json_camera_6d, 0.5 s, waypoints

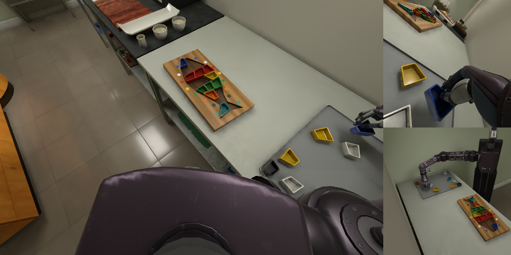R 614 -13 465, -2 37 93, -45 -84 32, 0, tips 12 33 104, 20 44 106, 5 44 105, -8 33 50, -18 33 44. Base. Camera 504, 0 -41 -91
{"arm": {"position": [0.614, -0.013, 0.465], "rotation": [-0.895, 0.408, -0.181, -0.446, -0.836, 0.320], "gripper": 0.000, "thumb": [0.012, 0.033, 0.104], "index": [0.020, 0.044, 0.106], "middle": [0.005, 0.044, 0.105], "ring": [-0.008, 0.033, 0.050], "little": [-0.018, 0.033, 0.044]}, "base": [0.000, 0.000, 0.000]}

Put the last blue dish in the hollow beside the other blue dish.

{"arm": {"position": [0.615, -0.011, 0.464], "rotation": [-0.895, 0.409, -0.181, -0.447, -0.836, 0.318], "gripper": 0.000, "thumb": [0.014, 0.048, 0.098], "index": [0.018, 0.037, 0.103], "middle": [0.005, 0.037, 0.102], "ring": [-0.008, 0.034, 0.048], "little": [-0.018, 0.034, 0.043]}, "base": [0.015, 0.017, -0.028]}
